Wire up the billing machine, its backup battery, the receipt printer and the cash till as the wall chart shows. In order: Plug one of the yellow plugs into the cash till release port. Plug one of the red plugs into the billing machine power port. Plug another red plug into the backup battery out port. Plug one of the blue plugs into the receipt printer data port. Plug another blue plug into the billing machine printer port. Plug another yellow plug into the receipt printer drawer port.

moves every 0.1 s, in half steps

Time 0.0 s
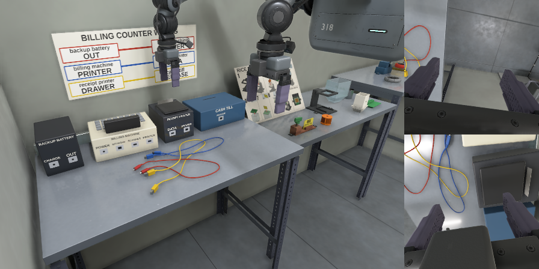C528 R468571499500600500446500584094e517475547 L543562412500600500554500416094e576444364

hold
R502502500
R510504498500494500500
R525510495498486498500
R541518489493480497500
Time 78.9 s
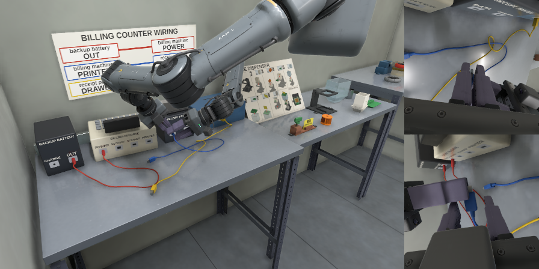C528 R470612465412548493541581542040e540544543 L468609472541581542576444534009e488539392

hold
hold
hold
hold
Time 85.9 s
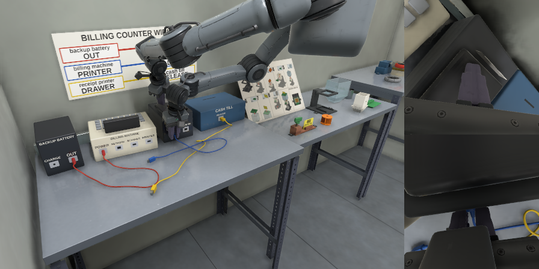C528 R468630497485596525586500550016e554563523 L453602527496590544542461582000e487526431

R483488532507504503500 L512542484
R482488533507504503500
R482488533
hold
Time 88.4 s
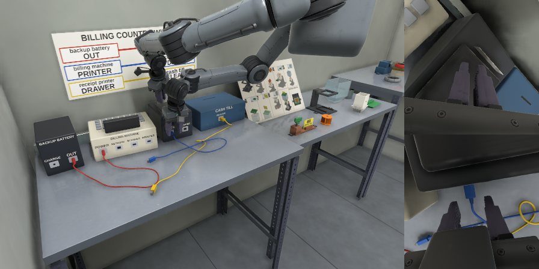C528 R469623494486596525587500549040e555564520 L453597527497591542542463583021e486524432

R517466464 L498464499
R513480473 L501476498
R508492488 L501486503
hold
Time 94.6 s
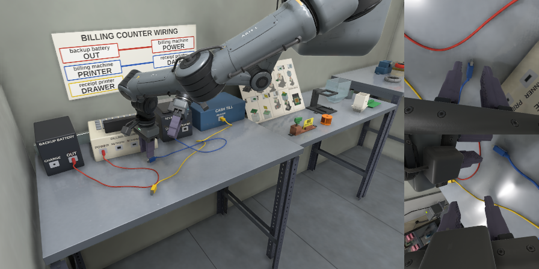C528 R471610460470576443500560580040e560574526 L447627458491599509431487571024e500538398

hold
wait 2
L500502500
L498516502
L498530504
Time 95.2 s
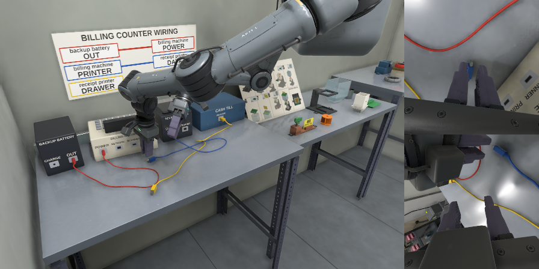C528 R471610459470576443500560580040e560574526 L447629458491599509431487571016e501538399

L498536504
L498534502
L498530502
L498524502
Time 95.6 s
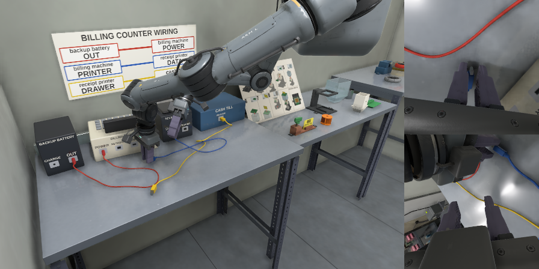C528 R471610460470576443500560580040e560574526 L447636458491599509431487571016e502539404

L498514502
hold
hold
L500500500500500500484
hold
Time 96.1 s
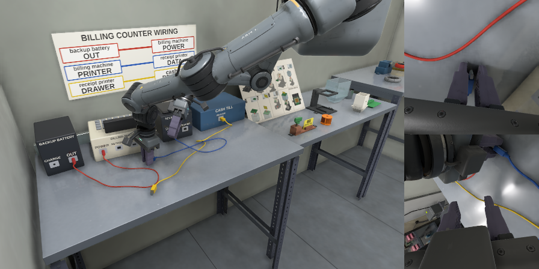C528 R471610459470576443500560580040e560574526 L446638459491599509431487571016e502540405

hold
hold
hold
hold
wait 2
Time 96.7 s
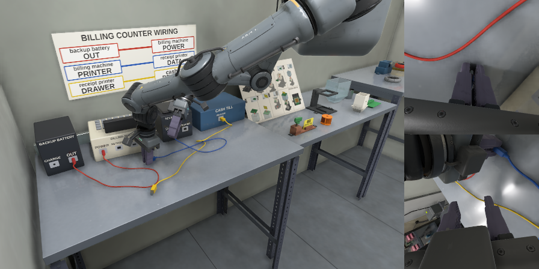C528 R471610460470576443500560580040e560574526 L446638459491599509431487571009e502540405

R496502500 L500482500
R492504501 L500464500502502502500
R486504499 L496460498509508505500
R484504500 L498466498517516506500
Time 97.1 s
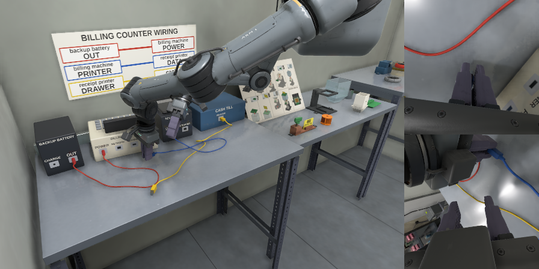C528 R470611460470576443500560580040e559573526 L446632459489599512433484573009e501539399

R482506500 L498476498523522508500
R480508500 L496486498525524507500
R476508500 L496490498525524509500
R472508501 L498488498525524511500
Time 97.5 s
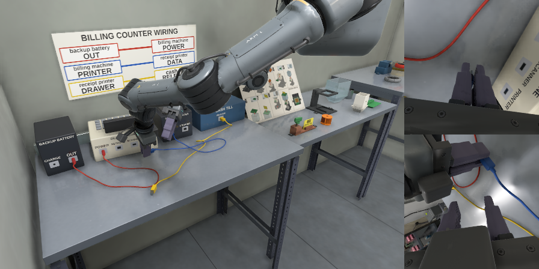C528 R465612460470576443500560580040e555572526 L446628458487594531448467579009e503541385

R472510501 L498490496525524511500
R474510501 L498490496525524509500
R476508502 L498490498525524509500
R480506502 L498490498525524509500
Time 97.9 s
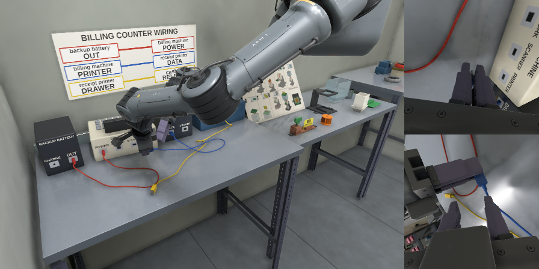C528 R459615460470576443500560580040e551570525 L445626458488585551466448579009e506542375

R484506500 L498490498525524509500
R486504499 L500492496525522509500
R490504501 L500494496525522509500
R494504501 L500494498523524510500
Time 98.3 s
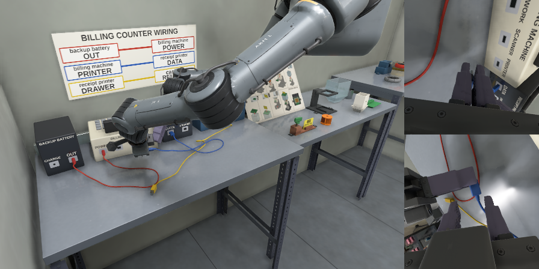C528 R456616460470576443500560580040e548568525 L445624457492573568484432571009e507542372

L502492498521522508500
L502494498521518508500
L502496496515514507500
L500496498508510503500
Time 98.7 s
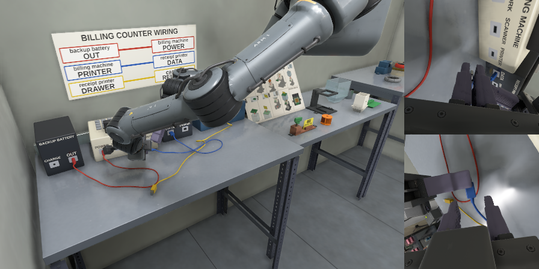C528 R456616460470576443500560580040e548568524 L445622456499562578499422562009e506542374

L498498500504506502500
hold
hold
hold
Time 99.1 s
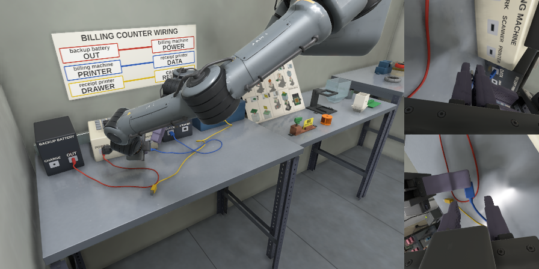C528 R456616460470576443500560580040e548568524 L445622456500560580501420560009e506541375

R495510490
R490522481498502500500
R490524477
R490522481
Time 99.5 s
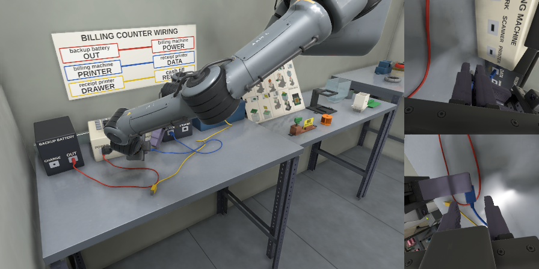C528 R454620457470576442501561579040e547568522 L445622456500561580501420561009e506541375

R490520485
R493516487
R497510492
hold
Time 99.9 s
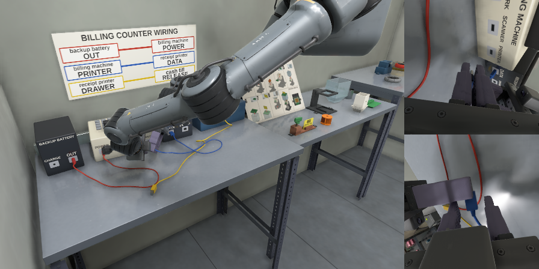C528 R453623454469576442501561579040e545567520 L445622456500561580501420561009e506541375

hold
R500500502502500500460
hold
R500500500500500500500
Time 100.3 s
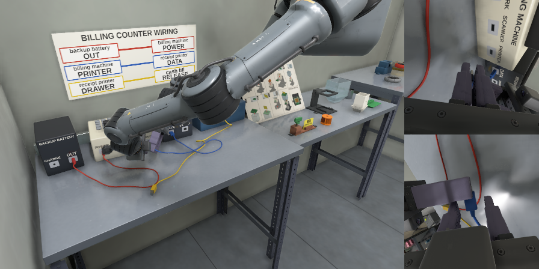C528 R453623454469576443501560580040e545567520 L445622456500561580501420561009e506541375

hold
hold
hold
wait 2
L500500500500500500531
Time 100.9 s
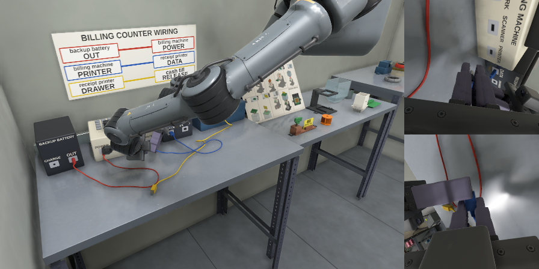C528 R453623454469576443501560580016e545567520 L445622456500560580501420560009e506541375

hold
hold
hold
hold
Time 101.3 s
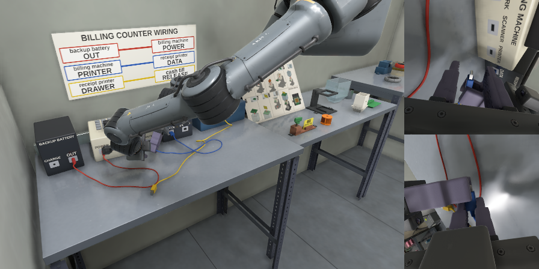C528 R453623454470576443501560580016e545567520 L445622456500560580501420560040e506541375

hold
L501494494
L500486484
L499478468
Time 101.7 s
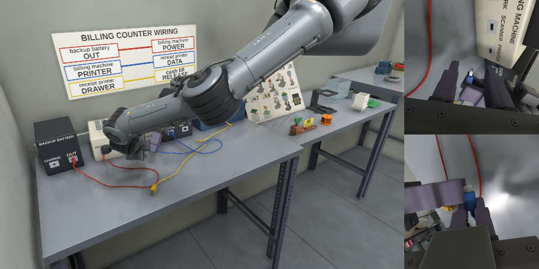C528 R453623454470576443501560580016e545567520 L445620454500561580501420561040e506541373

L497468456
R500500500502502500500 L496466446
R500498504504508498500 L496470442
R503498508508514495500 L497482450
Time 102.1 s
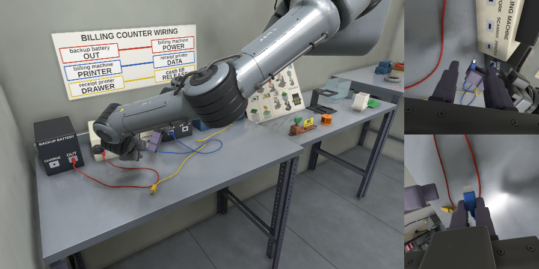C528 R453623455468578446505559581016e546567520 L444613442500561580501420561040e508537363

R505498514511520493500 L498494464
R506498517513526491500 L500500480
R506496519515530490500 L499500492
R508498519515530490500
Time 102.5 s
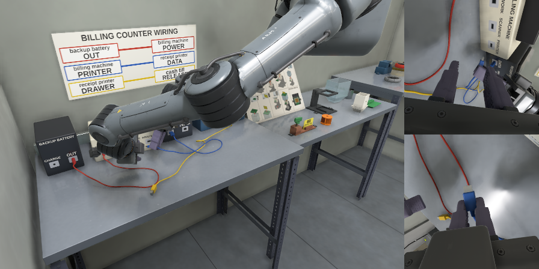C528 R454622458464585461525549583016e550570519 L444613438500560580501420560040e508536360

R508498517515530490500
R508500517517530488500
R508498519517530488500
R508498519517530490500
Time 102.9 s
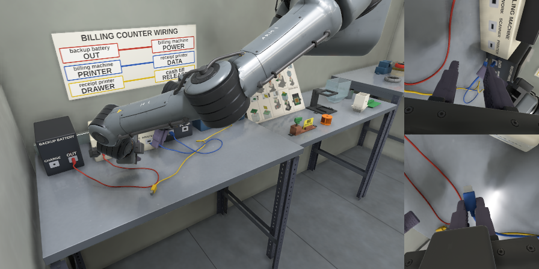C528 R456622463465592480548536580016e552570517 L444613438500560580501420560040e508536360

R508502519517530490500
R508502519515530490500
R510500519515528490500
R512502519517528490500
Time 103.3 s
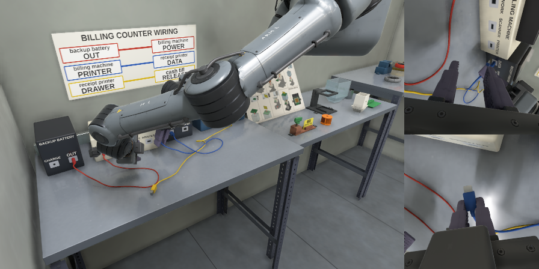C528 R458622467470595499567522570016e550570516 L444613438500560580501420560040e508536360

R510504519517530488500
R510504519515530488500
R512504519515530490500
R512504517515528490500
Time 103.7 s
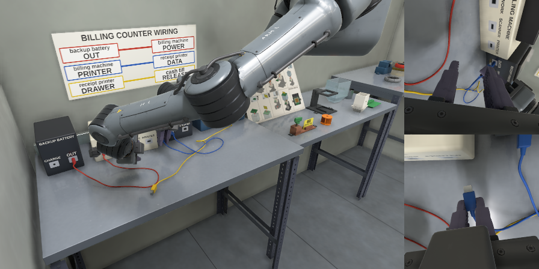C528 R461623471479596516583509555016e546568514 L444613438500560580501420560040e508536360

R510504515515526490500
R507502513511522493500
R507502509508514495500
R505502506506508497500
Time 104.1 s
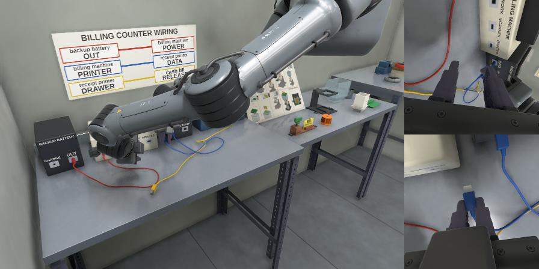C528 R462624474487596526590500543016e543566512 L444613438500560580501420560040e508536360

hold
hold
hold
hold
R486508497
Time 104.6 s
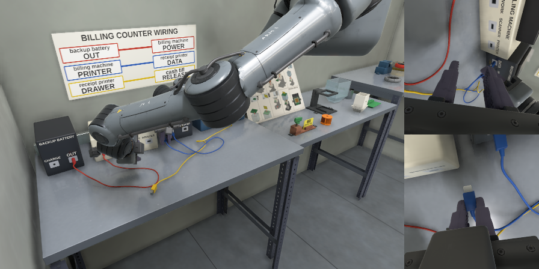C528 R462624474487595527591500542016e543565511 L444613438500560580501420560040e508536360

R468516497
R451518495
R447520495
R456518501
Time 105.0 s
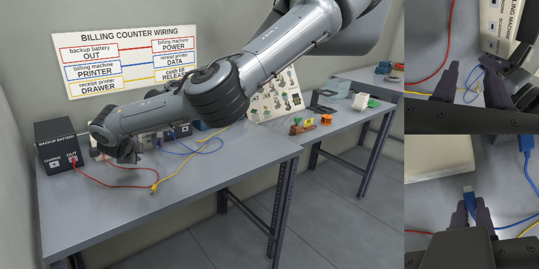C528 R453628473488595527591500542016e534559506 L444613438500560580501420560040e508536360

R468512505
R481508508
R489502511
R493500513
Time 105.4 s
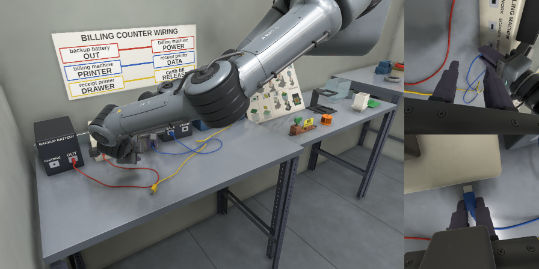C528 R448630475487595527591500542016e530555504 L444613438500560580501420560040e508536360

R493500513
R493500513
R495500513
R495500511
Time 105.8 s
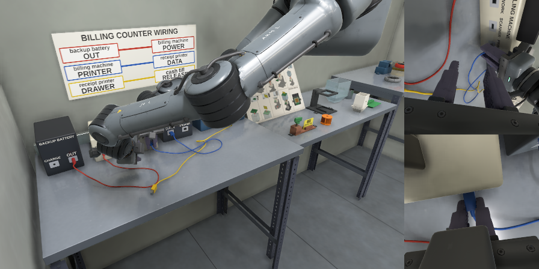C528 R447630476487596527591500542016e530554505 L444613438500561580501420561040e508536360

hold
hold
R493498513502500502500
R492496519504500502500
R490496523
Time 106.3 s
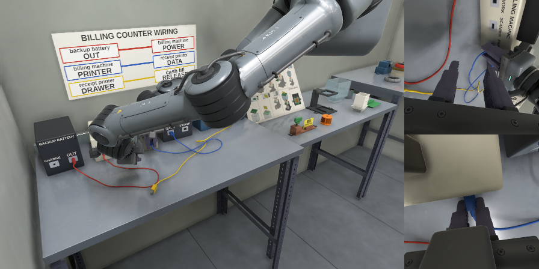C528 R447630477487595527590500543016e530554505 L444613438500561580501420561040e508536360

R488494523
R490494519
hold
hold
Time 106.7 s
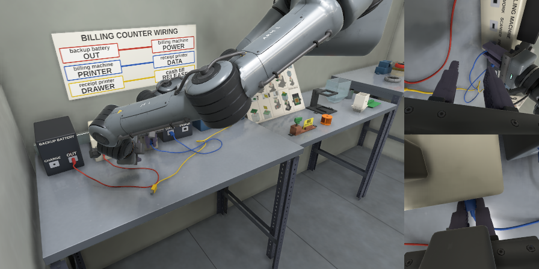C528 R447630478488596527591500542016e530554506 L445613438500561580501420561040e508536360

R488492521506500503500
R486492524
hold
hold
hold
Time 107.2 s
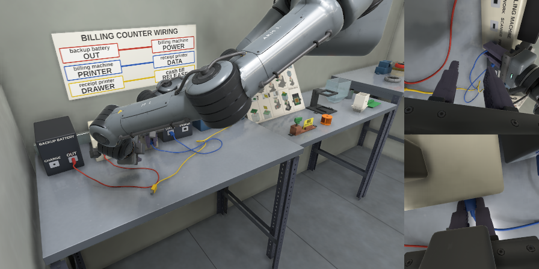C528 R447630479488595528590499543016e530554506 L445613438501561580501420561040e508536360

R489494511502502504500
R494498505500500502500
R500500500500500500500
R502502496500500498500
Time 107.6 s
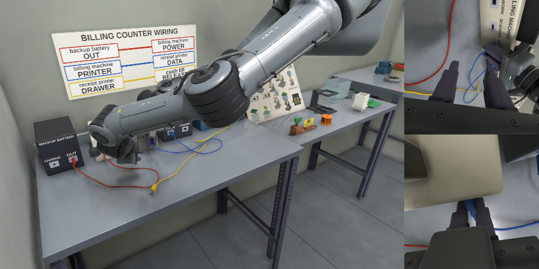C528 R447630479488595527590499543016e530555506 L444613438500560580501420560040e508536360

R504502496
hold
hold
R504502496498498500524
hold
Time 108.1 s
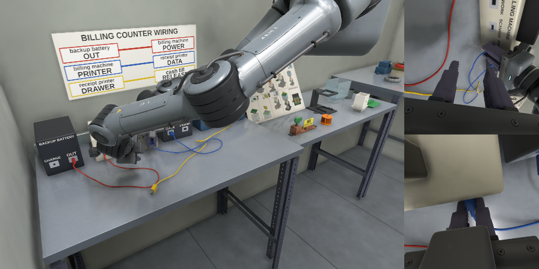C528 R447630479488595527590499543016e530555506 L444613438500560580501420560040e508536360

hold
hold
hold
hold
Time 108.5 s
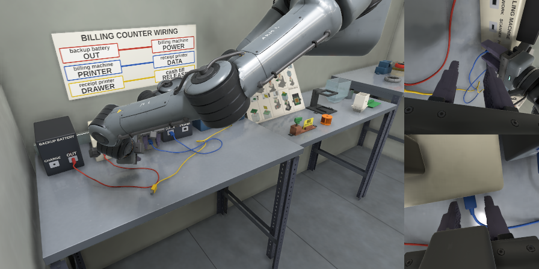C528 R447630478488596527590499543040e531555506 L444613438500560580501420560040e508536360

R500498500
R502484496
R505468489
R512458477
